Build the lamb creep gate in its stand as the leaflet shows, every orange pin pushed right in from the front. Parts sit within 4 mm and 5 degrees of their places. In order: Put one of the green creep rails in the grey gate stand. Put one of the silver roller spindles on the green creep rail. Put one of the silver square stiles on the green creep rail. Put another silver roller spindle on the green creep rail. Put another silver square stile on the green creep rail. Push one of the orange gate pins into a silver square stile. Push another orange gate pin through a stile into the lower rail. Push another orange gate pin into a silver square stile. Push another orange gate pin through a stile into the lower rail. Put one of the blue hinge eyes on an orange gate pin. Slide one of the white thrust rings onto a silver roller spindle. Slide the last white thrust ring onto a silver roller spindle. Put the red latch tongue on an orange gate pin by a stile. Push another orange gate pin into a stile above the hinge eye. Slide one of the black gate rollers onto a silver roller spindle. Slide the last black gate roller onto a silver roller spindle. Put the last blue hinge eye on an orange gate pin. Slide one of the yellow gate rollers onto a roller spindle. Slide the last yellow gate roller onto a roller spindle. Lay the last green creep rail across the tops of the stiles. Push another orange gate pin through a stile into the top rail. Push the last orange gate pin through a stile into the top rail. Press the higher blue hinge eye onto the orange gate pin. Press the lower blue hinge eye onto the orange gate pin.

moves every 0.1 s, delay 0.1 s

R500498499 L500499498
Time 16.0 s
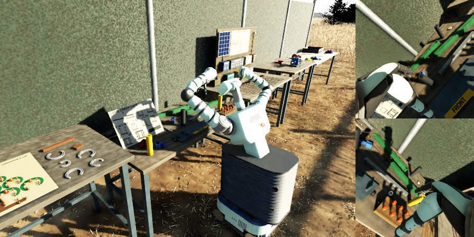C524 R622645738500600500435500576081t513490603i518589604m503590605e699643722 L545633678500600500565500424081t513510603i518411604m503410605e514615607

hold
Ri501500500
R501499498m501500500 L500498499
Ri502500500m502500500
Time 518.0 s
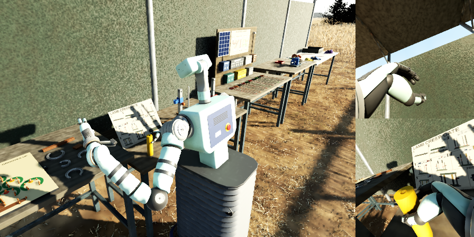C524 R446691587437542435428500570037t513513605i520561606m505563605e561669622 L392605476460522589541591496033t513483604i520438605m506438605e473661420

Rt501515497i499489498m500492499
R501498500
R501497500
R501494500m500494498
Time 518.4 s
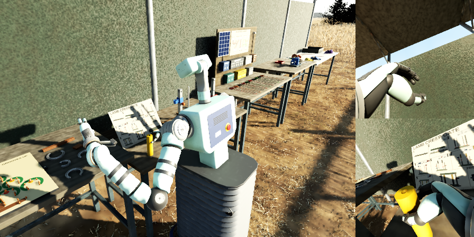C524 R446691587437542435428500570035t512513604i520560605m505562605e560669622 L392605476460522589541591496033t513483604i520438605m506438605e473661420

R501486500
R501478500
R502473501
R502472500
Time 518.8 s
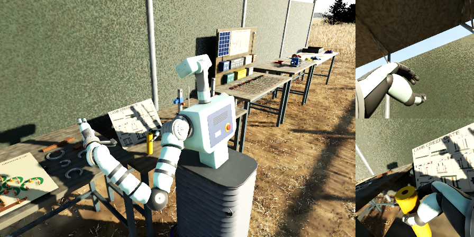C524 R446684587437542435428500570035t512513604i520560605m505562605e560666625 L392605476460522589541591496033t513483604i520438605m506438605e473661420

R501481500
hold
hold
hold
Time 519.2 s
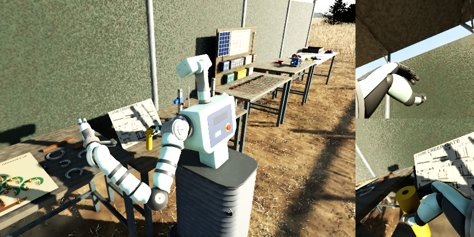C524 R446678587437542435428500570035t512513604i520560605m505562605e559664626 L392605476460522589541591496033t513483604i520438605m506438605e473661420

Rt503516497
hold
hold
R502499500
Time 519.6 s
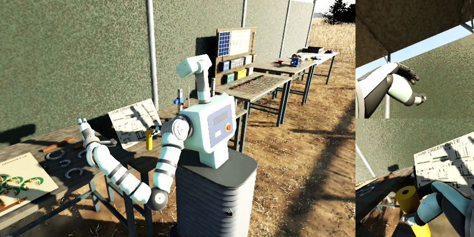C524 R446678587437542435428500570035t513513604i520560605m505562605e559664626 L392605476460522589541591496033t513483604i520438605m506438605e473661420

hold
hold
hold
R506489502499504502500
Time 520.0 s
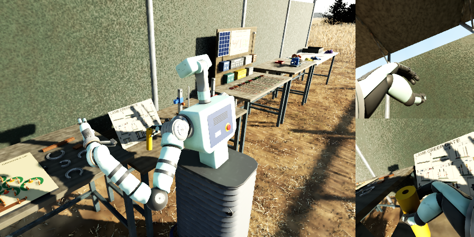C524 R446679587437542435428500570035t513513604i520560605m505562605e559664626 L392605476460522589541591496033t513483604i520438605m506438605e473661420

R511479506499508504500e512507495
R516468512498512505500
R520459518497514506500
R521455522497514506500
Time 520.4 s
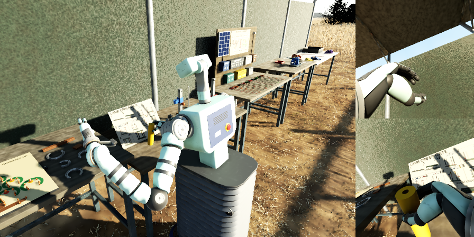C524 R452665593424535445441498581035t513513604i520560605m505562605e566668624 L392605476460522589541591496033t513483604i520438605m506438605e473661420

R520454524497514506500e511500501
R519455526497513505500e508494506
R518455528497511504500e506490509
R518455529497509503500e505485513
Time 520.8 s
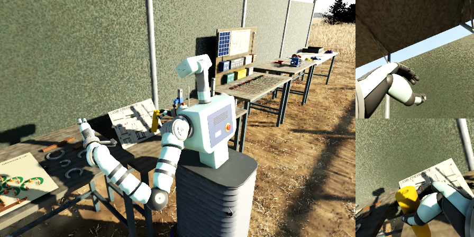C524 R460646605413528460457498590035t513513604i520560605m505562605e571665626 L392605476460522589541591496033t513483604i520438605m506438605e473661420

R519456530498509502500e505481516
R519457531498508502500e507477517
R518458531498507502500e509473518
R518458532499507501500e511469518
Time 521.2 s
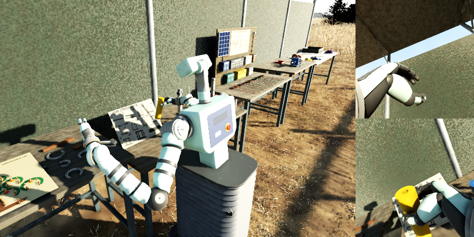C524 R468627619408524470469500595035t513513604i520560605m505561605e574655634 L392605476460522589541591496033t513483604i520438605m506438605e473662420

R519459532499506500500
R520459533499505500500
R521461534499505500500
R522462535500504499500
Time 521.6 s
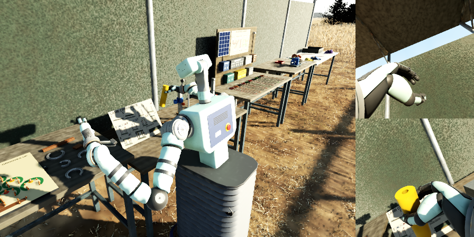C524 R476610634406524477476502597035t513513604i520560605m505561605e582640640 L392605476460522589541591496033t513483604i520438605m506438605e473661420

R523463535500504499500
R524464535500503498500
R526465535500502497500
R529467535500502497500
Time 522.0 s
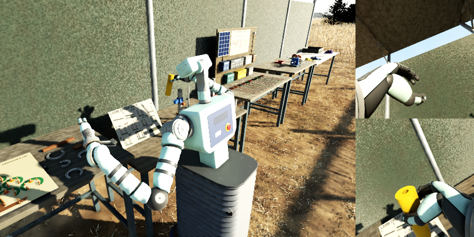C524 R487595650406528480480503598035t513513604i520560605m505562605e593625640 L392605476460522589541591496033t513483604i520438605m506438605e473661420

R531469535501501496500e519479495
R534473534501499494500e516485495
R538478532502498493500e513490495
R542485529503497492500e512497495
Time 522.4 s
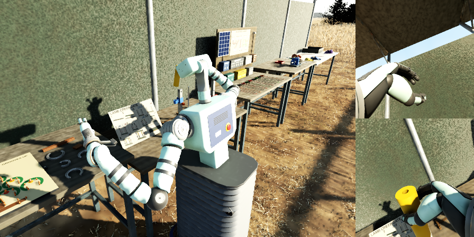C524 R503583665409536479479503598035t513513604i520560605m505562605e601618638 L392605476460522589541591496033t513483604i520438605m506438605e473662420

R545492525503495491500
R538499517503495492500
R528502508503496494500
R515502503
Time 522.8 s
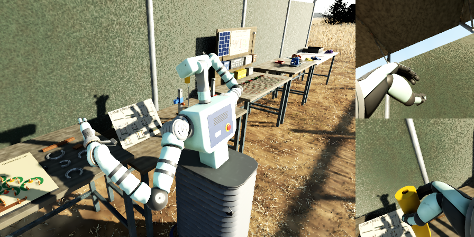C524 R519583672415547475472502596035t513513604i520560605m505562605e605618635 L392605476460522589541591496033t513483604i520438605m506438605e473662420

hold
R500500499500500499500
hold
R501499498
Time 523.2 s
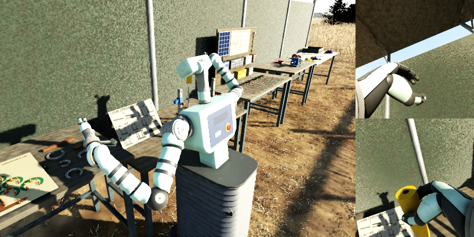C524 R520583673416548474472502596035t513513604i520560605m505562605e605618635 L392605476460522589541591496033t513483604i520438605m506438605e473662420

R499500492500501499500
R497501485501501498500
R496501483501500498500
R496502484500499498500
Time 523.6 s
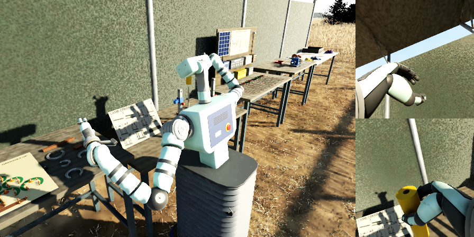C524 R519585668417550475473502596035t513513604i520560605m505562605e607618635 L392605476460522589541591496033t513483604i520438605m506438605e473662420

R498504489500500498500
R500505495
R501505498
R501505499500499500500
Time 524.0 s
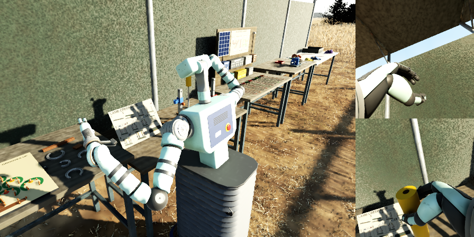C524 R518587665418552476473502596035t513513604i520560605m505562605e607619634 L392605476460522589541591496033t513483604i520438605m506438605e473662420

R501504499
R501503498
R501504498
R501505499
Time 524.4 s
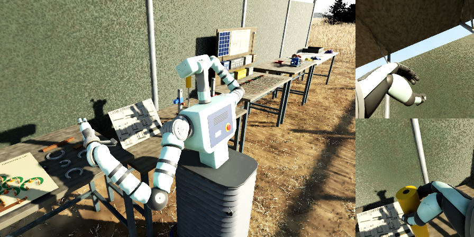C524 R518590665418552475472502596035t513513604i520560605m505562605e608622634 L392605476460522589541591496033t513483604i520438605m506438605e473662420

hold
hold
hold
hold
hold
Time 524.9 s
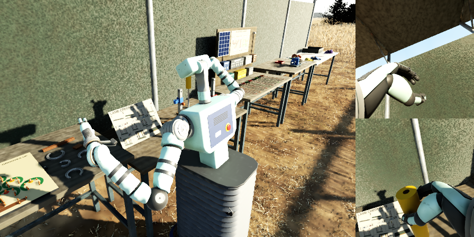C524 R518591665418552475472502596035t513513604i520560605m505562605e608623634 L392605476460522589541591496033t513483604i520438605m506438605e473662420

R501498498
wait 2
R501512499
R502526499e499528496
R502532499e498534494
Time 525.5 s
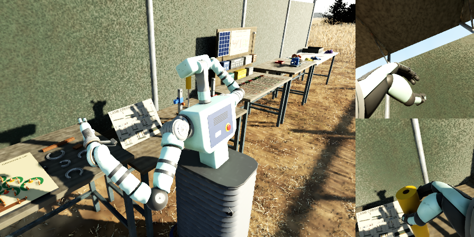C524 R518595665418552475472502596035t513513604i521560605m505562605e608629633 L392605476460522589541591496033t513483604i520438605m506438605e473661420

R501535499
R501538500
R501539499
R501541499e497537484
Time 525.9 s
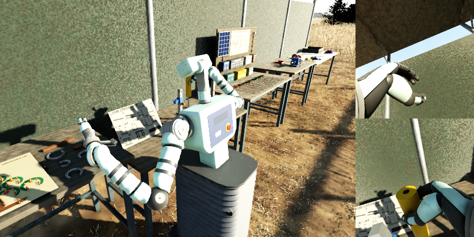C524 R518612665418551475472502596035t513513604i521560605m505562605e608644628 L392605476460522589541591496033t513483604i520438605m506438605e473661420

R501543499
R501542499
R501537500t501516498i499492498m499493498
R501524499
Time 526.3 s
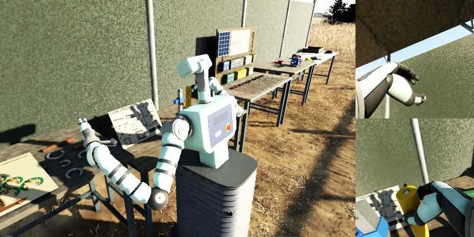C524 R518632665418552475472502596035t513513604i521560605m505562605e606659619 L392605476460522589541591496033t513483604i520438605m506438605e473661420

R501512499
R501504499
hold
hold
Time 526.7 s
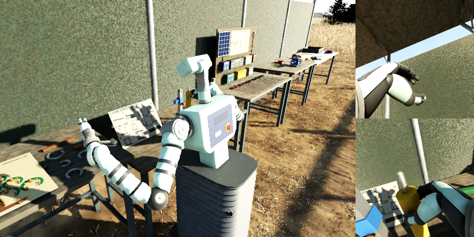C524 R518637665418552475472502596035t513513605i521559605m505561604e606661617 L392605476460522589541591496033t513483604i520438605m506438605e473661420

hold
Rt500508499i499496499m500497499
Rt499500500i500499500m500499500
Rt500499500i500501500m500501500
Rt500499500i500502500m500502500
Rt500499500i500502500m500503500
Rt500498500i500503500m500503500
Rt500493500i500511500m500508501
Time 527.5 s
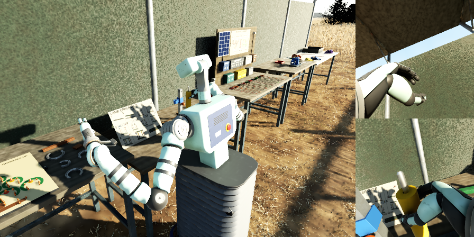C524 R518637665418552475472502596041t513510605i521562605m505565605e606661617 L392605476460522589541591496033t513483604i520438605m506438605e473661420

Rt500490500i500514500m500512501
Rt500493500i499511500
hold
Rm501502500
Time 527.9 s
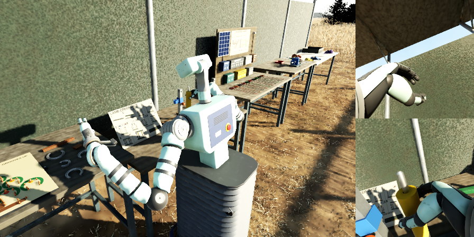C524 R518637665418552475472502596062t513502605i520576606m505576606e606661617 L392605476460522589541591496033t513483604i520438605m506438605e473661420

hold
R503499500
R508499502e501503497
R517498505e505503494
R526498508
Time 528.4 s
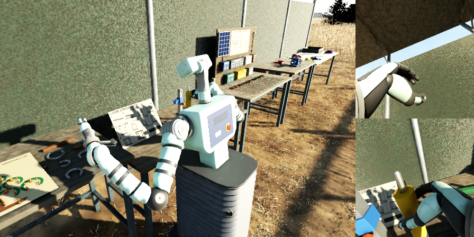C524 R522637666418552475472502596063t513501605i520576606m506577606e607662616 L392605476460522589541591496033t513483604i520438605m506438605e473661420

R527499508
R522499506
R514499504
hold
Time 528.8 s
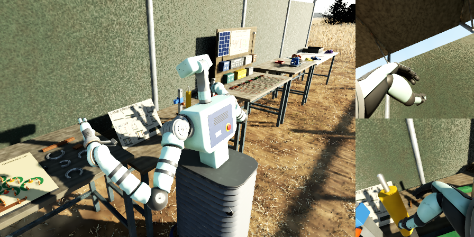C524 R531637669418552475472502596063t513501605i520576606m506577606e612661613 L392605476460522589541591496033t513483604i520438605m506438605e473661420

hold
hold
hold
B499498500
B496493501
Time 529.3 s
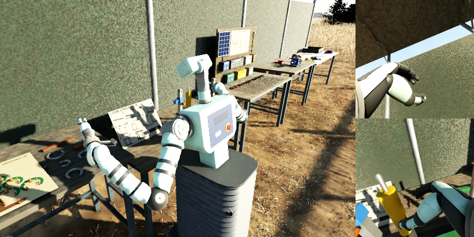C524 R531637669418552475472502596063t513501605i520576606m506577606e612661613 L392605476460522589541591496033t513483604i520438605m506438605e474661420

B493486502
B489479503
R505500502500501501500 B485472504
B482465506
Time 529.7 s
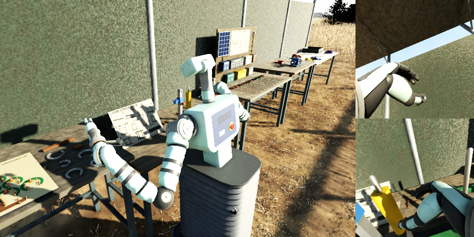C524 R539637672418552475472502596063t513501605i520576606m506577606e621661617 L402605478459522589541591497033t513483604i520438605m506438605e484661423

B479459507
B476454507
B473449507
B472445508
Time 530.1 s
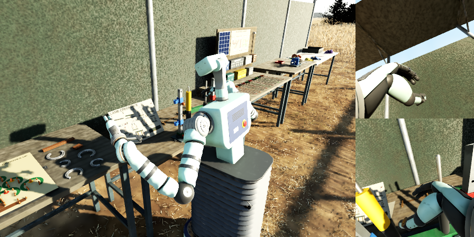C524 R557637680419552473470502595063t513501605i520576606m506577606e640661627 L424606483457522588541591498033t513483604i520438605m506438605e507661430

B471443509
B469441509
B468439509
B468439509
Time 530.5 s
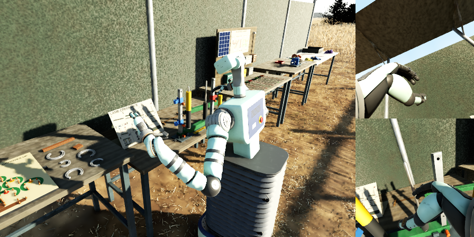C524 R580637691419552471467502594063t513501605i520576606m506577606e664661640 L453605490455522586541591499033t513483604i520438605m506438605e537661440

B469440509
B470442508
B471444508
B473447508
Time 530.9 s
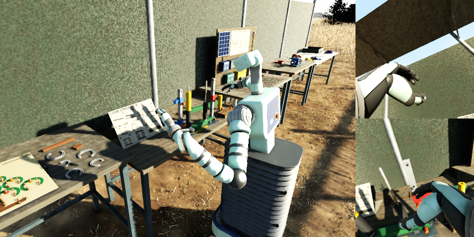C524 R604637703420551469465502594063t513501605i520576606m506577606e688661654 L481605499452522585541591500033t513483604i520438605m506438605e567661450

B475451508
B477456507
B480462505
B483469504
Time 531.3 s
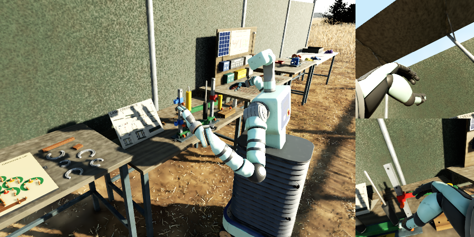C524 R621638713421551467463502593063t513501605i520576606m506577606e706661665 L503605506450522584541591500033t513483604i520438605m506438605e589661459

B487475504
B491482503
B494489502
hold
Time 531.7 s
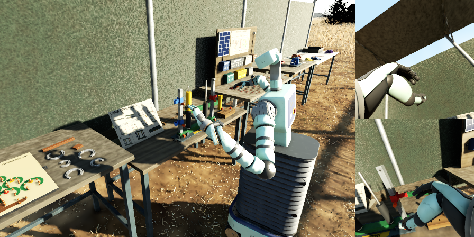C524 R628637717421551466462502592063t513501605i520576606m506577606e714661670 L512605509450522584541591501033t513483604i520438605m506438605e598661462

hold
hold
hold
hold
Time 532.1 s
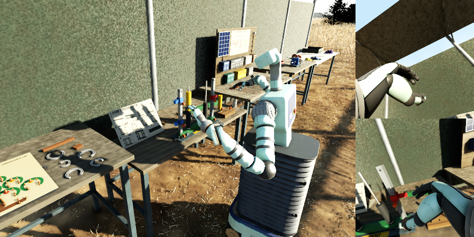C524 R627637716421552466462502592063t513501605i520576606m506577606e714661670 L511605508450522584541591501033t513483604i520438605m506438605e599661462

hold
R501502500e507496501 L501501500e498506503
R500509500e519490502 L499509500e494517508
R500517500e524491503 L499517500500500499500e492526511
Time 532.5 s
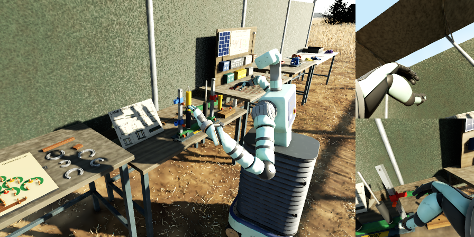C524 R628640716421552466462502592063t513501605i520576606m506577606e718659670 L511607509450522584541591501033t513483604i520438605m506438605e597665464

R500522500500500499500e521496503 L499522500e492531512
R500526500e516500501 L499526501e494533513
R500522500e511504500 L500523500e495529510
R501518499e508507500 L502518499e495525506
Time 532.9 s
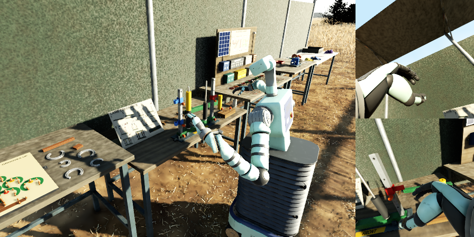C524 R627651717422553466462503592063t513501605i520576606m506577606e725659670 L511619509450523584542591501033t513483604i520438605m506438605e595679469

R501518499e506509500 L502518499500500500500e495525505
R501518499e505510500 L501518499e495524504
R501517499e505509500 L501517499e495524505
R501515499500500501500e504508499 L502515499e494524505
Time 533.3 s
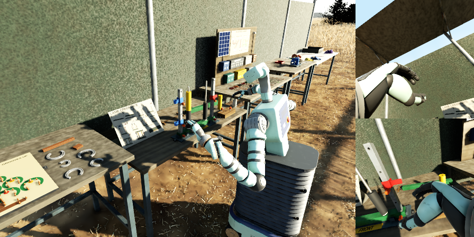C524 R627660717422553466462503592063t513501605i520576606m506577606e728663670 L511628509450523583542591500033t513483604i520438605m506438605e593690472

R502509498e504507500 L503510498500500501500e493521502
R503501498e503502500 L504502497501500502500e494513500
Re502498500 Le497505501
hold
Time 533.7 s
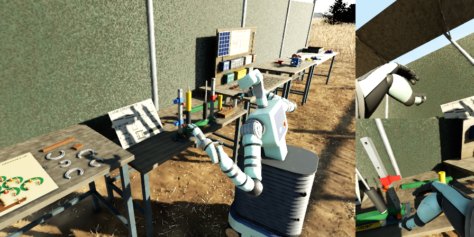C524 R627662716421552466462502592063t513501605i520576606m506577606e729664670 L512630509449522583541591501033t513483604i520438605m506438605e591696472

R501500499500500501500
hold
R500500501
R500503508500502500500
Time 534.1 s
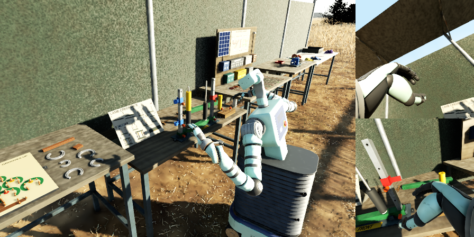C524 R628662716421551466462502592063t513501605i520576606m506577606e729664670 L512630508449521584541591501033t513483604i520438605m506438605e591696472

R500507518501505501500
R499511531501509501500
R498514541500512502500
R497514547500514502500
